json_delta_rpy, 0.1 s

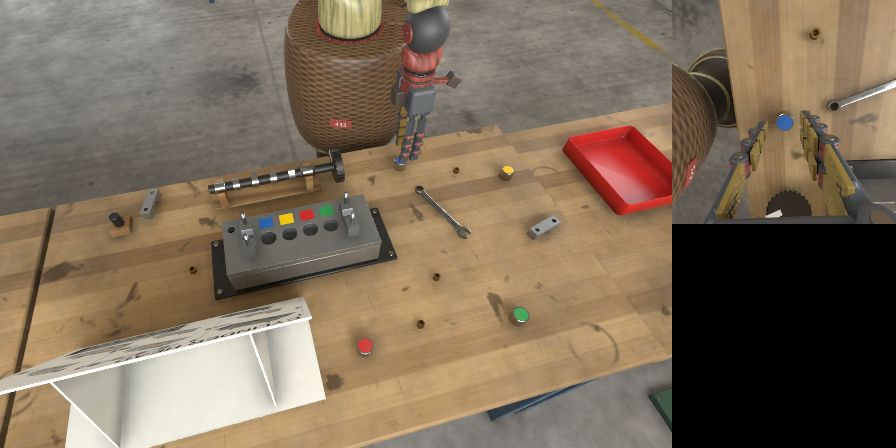R 334 173 72, 1 0 -100, 92 38 1, 44. Base. Camera 1026 107 705, -57 -8 -82, -14 99 -1

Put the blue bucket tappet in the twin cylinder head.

{"arm": {"position": {"x": -0.1, "y": -0.4, "z": -10.2}}}
